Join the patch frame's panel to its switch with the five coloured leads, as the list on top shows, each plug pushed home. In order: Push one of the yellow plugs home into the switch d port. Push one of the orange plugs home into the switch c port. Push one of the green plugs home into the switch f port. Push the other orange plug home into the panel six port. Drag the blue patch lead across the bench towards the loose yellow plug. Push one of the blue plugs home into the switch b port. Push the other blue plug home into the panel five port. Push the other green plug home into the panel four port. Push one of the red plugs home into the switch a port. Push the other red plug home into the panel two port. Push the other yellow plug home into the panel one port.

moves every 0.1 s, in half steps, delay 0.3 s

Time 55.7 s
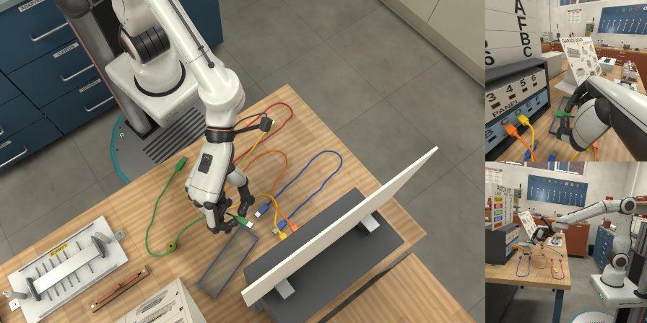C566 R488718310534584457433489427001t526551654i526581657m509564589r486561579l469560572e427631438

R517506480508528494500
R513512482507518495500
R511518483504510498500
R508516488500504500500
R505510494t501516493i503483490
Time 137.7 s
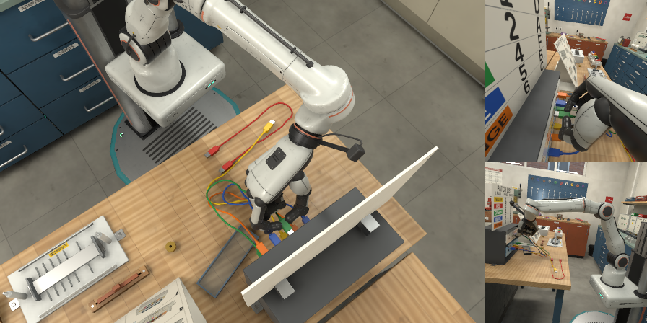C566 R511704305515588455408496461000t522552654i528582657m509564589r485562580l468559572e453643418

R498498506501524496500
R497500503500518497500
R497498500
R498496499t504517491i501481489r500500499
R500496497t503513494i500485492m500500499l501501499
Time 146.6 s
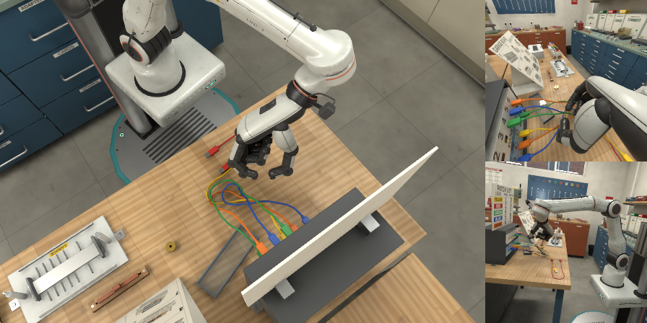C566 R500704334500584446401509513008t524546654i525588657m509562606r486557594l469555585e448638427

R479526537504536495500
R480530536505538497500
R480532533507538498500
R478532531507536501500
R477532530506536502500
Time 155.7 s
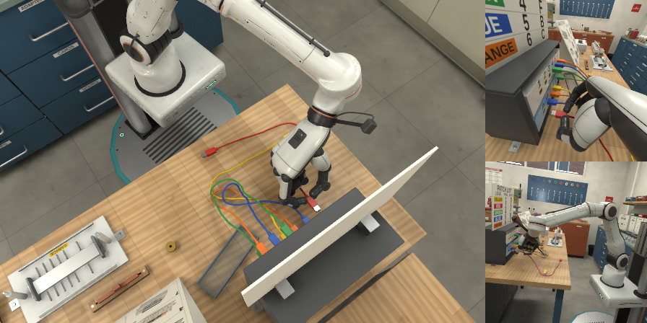C566 R527723324521587456410499456000t526550654i528580658m509564589r485561579l468560572e456642424

Rt499509496i500489494r500501499l501500500
hold
R499498502m500499501r500500501
R500498497
R504498493498502499500
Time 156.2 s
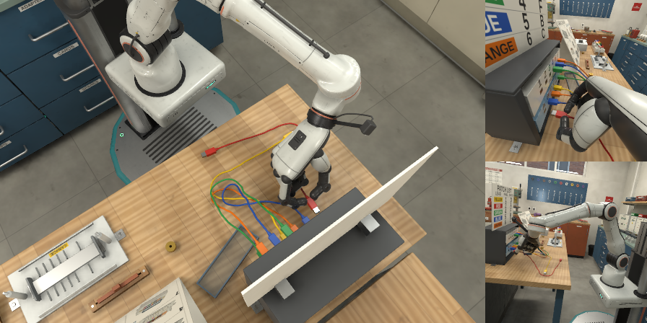C566 R527723324522587455410500455002t525550654i526580658m509565588r486562578l468560571e456642424

R505498488
R506498487498502499500
R503496490
Rt501511496i503488494
Rt500509496i502489494
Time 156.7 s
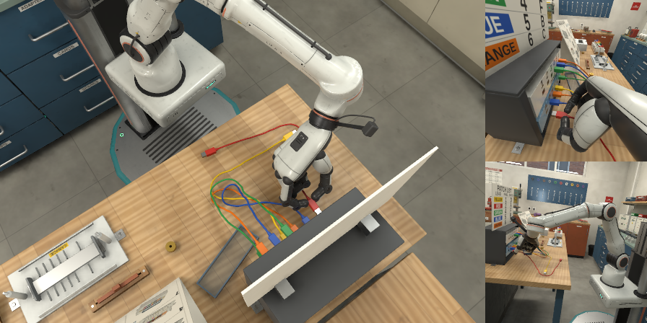C566 R528723322522586454410500457001t525550654i526580658m509564589r486562579l469560572e458644423

hold
hold
hold
R498498499500504500500
R497498497501506498500
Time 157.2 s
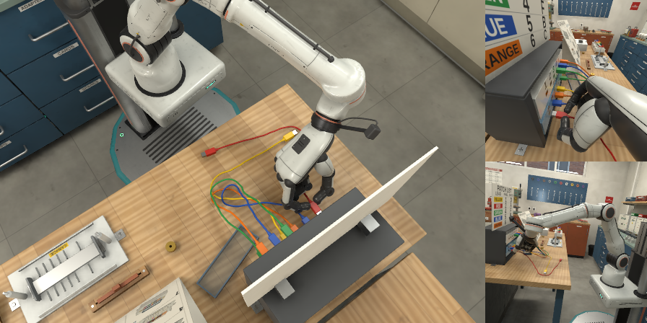C566 R529723321522586454410500457001t525550654i526580658m509564589r486562579l469560572e458644423

R498498496
R500498494t501512496i502487493
R502498494t501510496i502489494
R504498493500502500500
R505498491i502488494
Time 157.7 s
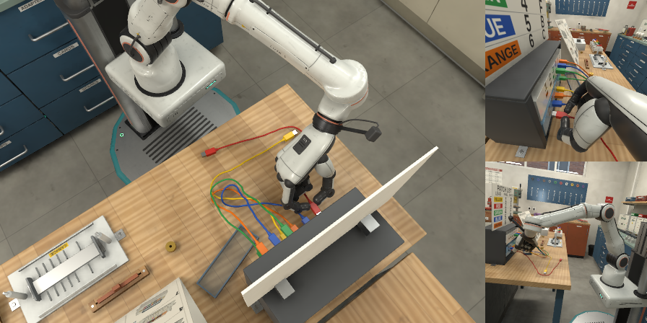C566 R529722320521586454409500459001t525550654i526580658m509564589r486562579l469560572e459645422

R504500493500502500500
R504498493498502499500t501513495i503486492
R505498491498502499500t501515494i503484491
Rt502516493i503482490
R501500496500500500500t502518492i504481489
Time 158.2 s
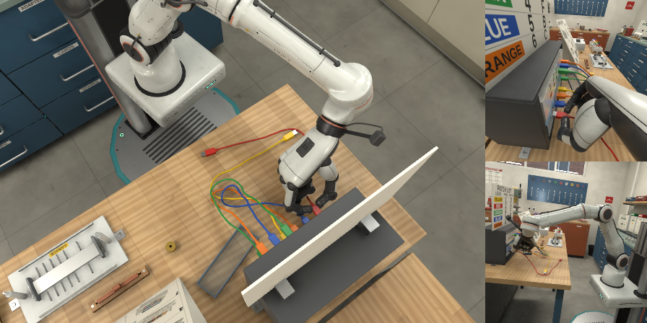C566 R530722319520586453408500461001t524550654i526580658m509564589r486562579l469560572e462647420

Rt503520491i505479487
hold
hold
Rt502514494i503485491m500499504r500499502l501499502
Rt501504498i501497496m500499508r500497508l501497507
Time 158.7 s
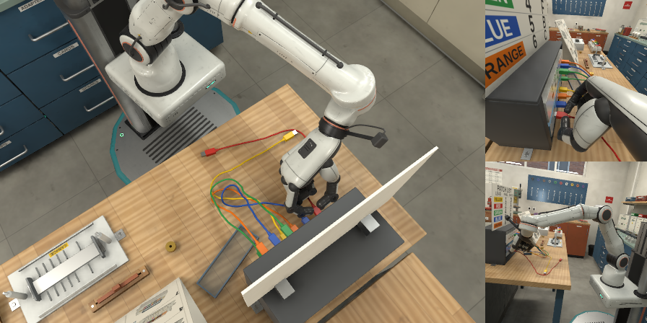C566 R531722318519586453407500462001t524550654i526581658m509564589r486562579l469560572e462647420

Rt501497500i500505498m499499514r500498509l501497510
Rt500496501i499506499r500498505l501498508
Rt500496501i499505500m500500507r500500503l501499506
Rt500498501i499504501m500500503r500500503l500500503
R495500503498498506500r500500503l500500502
R492500509495496512500r500500503
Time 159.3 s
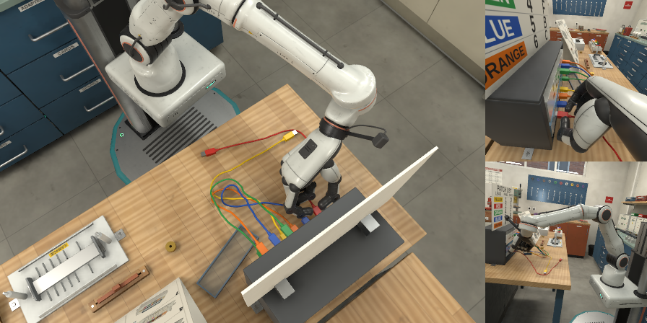C566 R531722318520586453408500462005t524547654i525585656m509562603r486559588l470556582e463647419

R491502513493494518500t500501500r500499502
R491502513492492522500i500499500
R494506510493494520500r500499501
R498508506494496513500
R499504502496498507500i500499500
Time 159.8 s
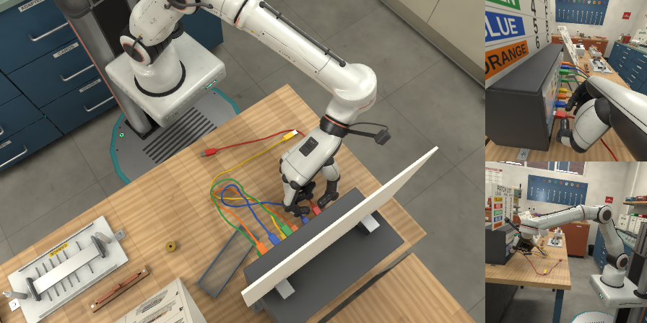C566 R529723320511586450410486458007t524547655i525588657m509562605r486558593l469556585e464648421

hold
R497498500
hold
hold
hold
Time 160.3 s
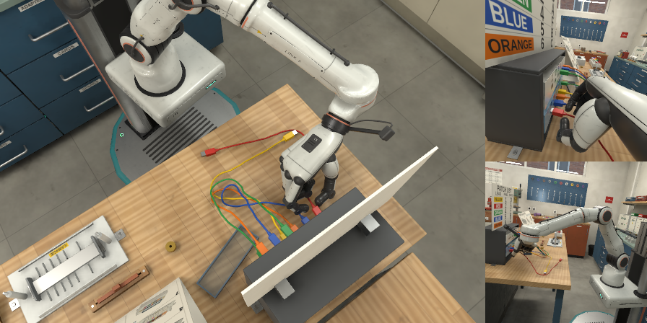C566 R529724320506585447412479457006t524547655i525587657m509562605r486557594l469556585e465649421

hold
R496498499
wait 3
Rt500504500i501495500
R496496499
Rt500504500i501495500
R498498499t500503500i500495500
R498498496t500503500i500495500
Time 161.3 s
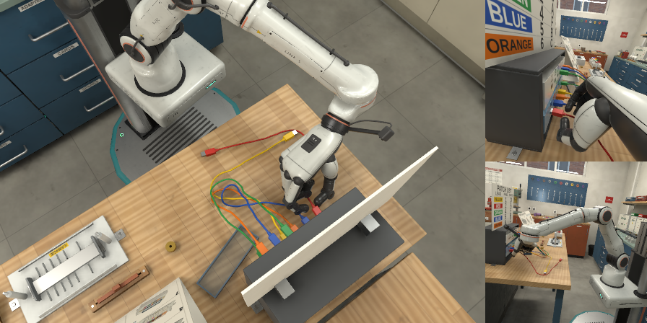C566 R528724320506585447412479457001t524550655i526583657m509562605r486557594l469556585e465649421

R495498493t500504500i500494500
R499496492t501504498i501495498l501500499
R505496491t502512494i502488493m500500497r500500497l501501497
R509496489t504520489i504481488m500500495r500500496l501501496
R510496488t504522488i505479487r500500496l501501496
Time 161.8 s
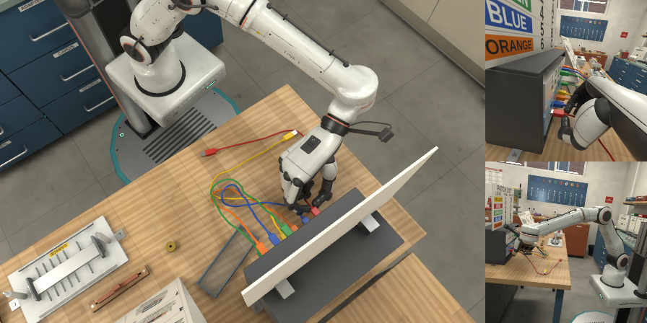C566 R528724319506585447412479457000t523552656i526580658m509562605r486557594l470556585e465649421

R509498487m500500495r500500496l501501496
R508502488m500500496r500500496l501501497
Rm500500496r500501496l500500497
R503498490m500500496r500501496l500500497
R498498496m500500496r499501496l500501497
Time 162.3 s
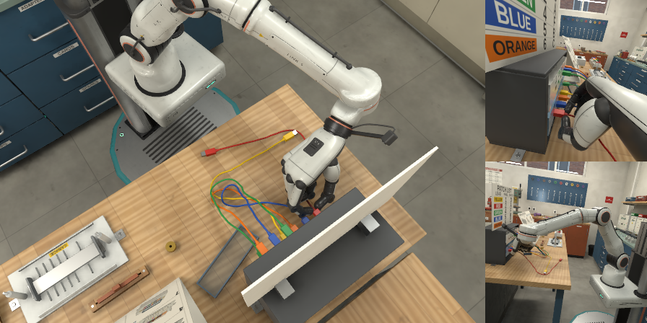C566 R530724318506585447412479457000t523552655i526580658m509562597r486557586l470557578e467650420

R493498499m500500496r499501496l500501497
Rm500501496l500501497
R494500500r500502498l500501498
Rm500502498
hold
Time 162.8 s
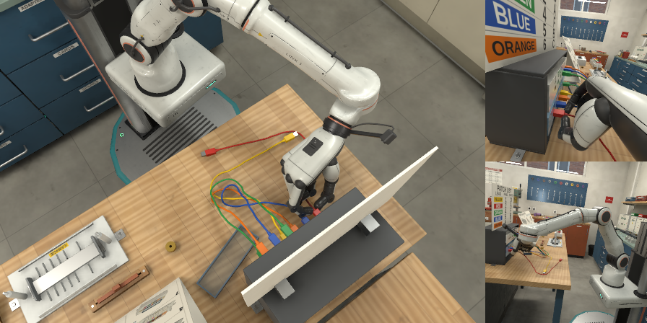C566 R529724318506585447412479457000t524552656i526579658m509562591r486559581l469559573e466649420

Rr499501499
Rt503516491i503485491m500500503r500500502l501499502
Rt501506496i501496496m500499506r500499505l501497508
Rt501499499i500503499m500498513r500499509l501498506
Rt500498499i499505499m500499507r500498506l501498508
Rt500498499i499505500r500500503l501499506
Rm499500503r500500503l501499504
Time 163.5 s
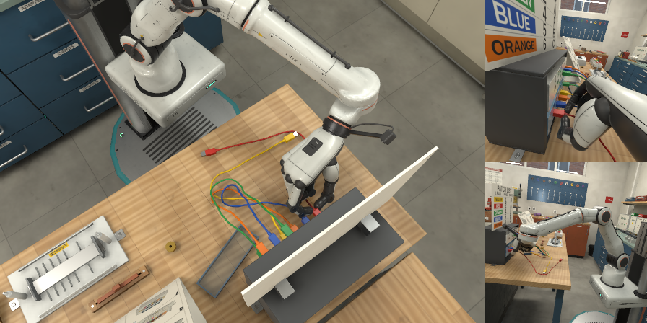C566 R529724318506585447412479456000t524551655i526581656m509562599r486559587l469557579e466649420

R497498500r500500503l500500502
Ri500501501m500500503r500500503
Rt500500501m500500503r500499502
Rm500500503r500499502
hold
hold
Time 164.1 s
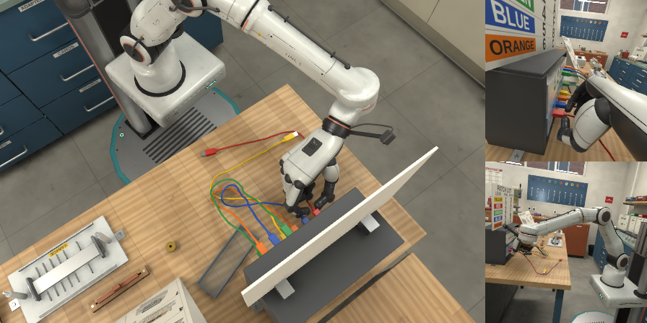C566 R529724318506585447412479457003t524549655i526585657m509561605r486557594l470556585e466649420

R496494502i499500500
R493486505i499499500
R487474515i500499500
R482466524500504497500t500498500i500501500
R474466533501510493500
R468476541502516488500t500498500i500502500
R464484548502524486500t500497500i499502500
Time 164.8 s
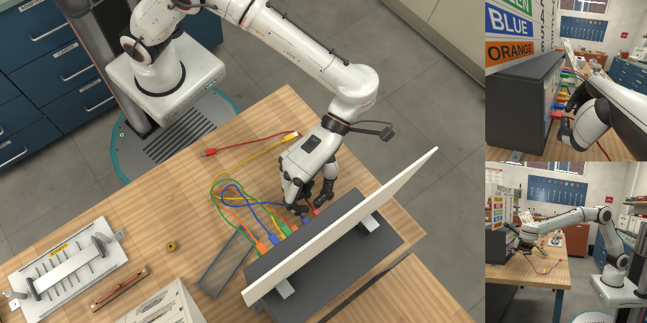C566 R527720320506585447412479457003t524549655i525585657m509561605r486557594l470556585e463647423

R461492551503530484500t500498500
R460498550503534484500t500496500i499503500
R456502549505534485500
R454502548503534487500
R455504546503534487500
